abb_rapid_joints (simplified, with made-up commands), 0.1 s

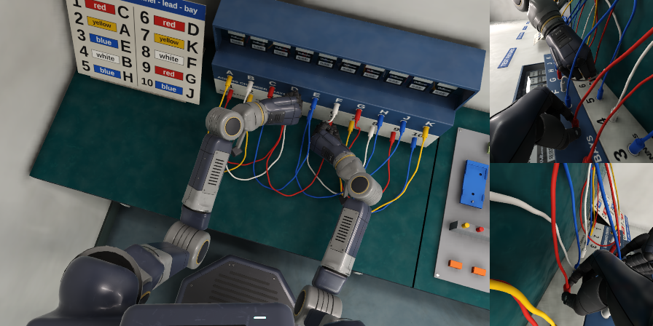R joints -23 18 29 80 47 -54 -138, 616 -94 47, 89 -1 -46, -2 100 -5, 2, tips 14 34 124, 16 57 126, 7 45 64, -10 42 57, -22 41 52. L joints -20 29 16 83 36 -61 -112, 630 21 130, 83 -6 -55, 4 100 -4, 0, tips 15 -37 125, 16 -58 127, 7 -45 63, -10 -43 56, -22 -42 51. Torso joints 582. Base. Camera 149 -10 1148, 27 9 -96, 29 -96 -1
T_ROB_R: MoveAbsJ [-23.0,17.7,29.2,80.2,46.9,-53.6,-138.3], v10, fine, tool0;
T_ROB_R: g_MoveTo 1.6;
T_ROB_R: Set_thumb [14.4,34.1,124.3];
T_ROB_R: Set_index [15.9,56.7,125.8];
T_ROB_R: Set_middle [6.7,44.8,64.3];
T_ROB_R: Set_ring [-9.8,42.2,57.0];
T_ROB_R: Set_little [-22.0,41.1,51.6];
T_ROB_L: MoveAbsJ [-20.2,28.5,15.6,83.0,36.0,-60.7,-112.1], v10, fine, tool0;
T_ROB_L: g_MoveTo 0.0;
T_ROB_L: Set_thumb [15.2,-36.5,124.7];
T_ROB_L: Set_index [16.0,-58.0,126.8];
T_ROB_L: Set_middle [6.8,-45.1,63.0];
T_ROB_L: Set_ring [-9.7,-43.3,56.0];
T_ROB_L: Set_little [-21.8,-42.2,50.8];
Set_torso [582.1];
Set_base [0.0,0.0,0.0];

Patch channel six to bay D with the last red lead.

T_ROB_R: MoveAbsJ [-22.6,18.7,29.1,79.1,46.7,-53.6,-138.6], v50, fine, tool0;
T_ROB_R: g_MoveTo 0.0;
T_ROB_R: Set_thumb [16.4,48.1,120.3];
T_ROB_R: Set_index [17.8,43.1,120.9];
T_ROB_R: Set_middle [6.6,44.8,62.8];
T_ROB_R: Set_ring [-9.8,43.2,56.0];
T_ROB_R: Set_little [-21.0,42.1,50.6];
T_ROB_L: MoveAbsJ [-20.3,28.5,15.6,83.1,35.9,-60.3,-112.0], v10, fine, tool0;
T_ROB_L: g_MoveTo 1.6;
T_ROB_L: Set_thumb [15.3,-34.5,124.7];
T_ROB_L: Set_index [16.0,-60.0,126.8];
T_ROB_L: Set_middle [6.8,-45.1,62.9];
T_ROB_L: Set_ring [-10.0,-42.8,56.5];
T_ROB_L: Set_little [-21.5,-42.2,50.7];
Set_base [-0.1,0.0,0.0];
